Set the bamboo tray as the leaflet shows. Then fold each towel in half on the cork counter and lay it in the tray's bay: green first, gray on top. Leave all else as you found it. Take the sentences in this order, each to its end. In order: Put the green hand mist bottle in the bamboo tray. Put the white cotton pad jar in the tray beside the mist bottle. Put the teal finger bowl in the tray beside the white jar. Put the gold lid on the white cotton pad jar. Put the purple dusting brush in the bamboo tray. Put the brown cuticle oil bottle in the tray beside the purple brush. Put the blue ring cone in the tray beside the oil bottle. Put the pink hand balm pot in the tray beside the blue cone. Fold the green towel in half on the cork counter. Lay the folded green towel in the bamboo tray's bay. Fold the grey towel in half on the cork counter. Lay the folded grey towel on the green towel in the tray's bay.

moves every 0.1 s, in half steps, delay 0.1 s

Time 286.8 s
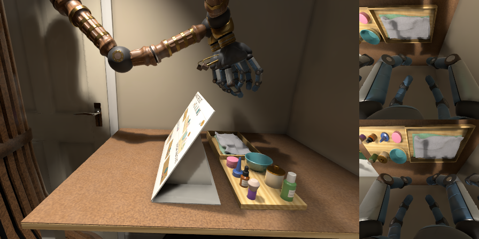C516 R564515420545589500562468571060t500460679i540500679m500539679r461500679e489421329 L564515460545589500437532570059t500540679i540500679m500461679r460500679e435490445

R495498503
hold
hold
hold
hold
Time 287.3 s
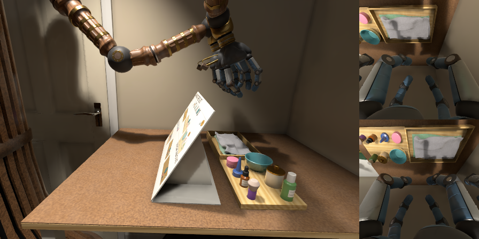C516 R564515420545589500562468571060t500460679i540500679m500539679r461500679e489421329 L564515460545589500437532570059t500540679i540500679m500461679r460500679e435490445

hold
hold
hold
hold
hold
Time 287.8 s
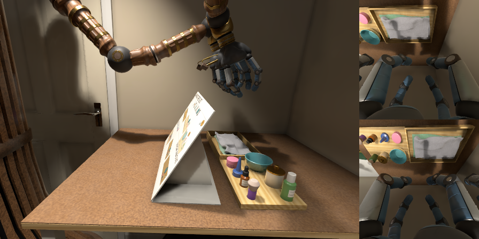C516 R564515420545589500562468571060t500460679i540500679m500539679r461500679e489421329 L564515460545589500437532570059t500540679i540500679m500461679r460500679e435490445

hold
hold
hold
hold
hold
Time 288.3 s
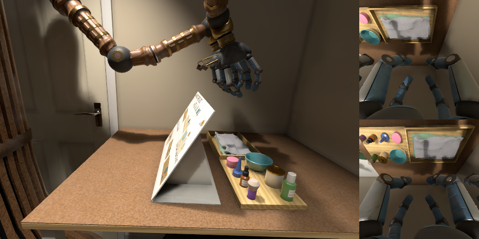C516 R564515420545589500562468571060t500460679i540500679m500539679r461500679e489421329 L564515460545589500437532570059t500540679i540500679m500461679r460500679e435490445

done
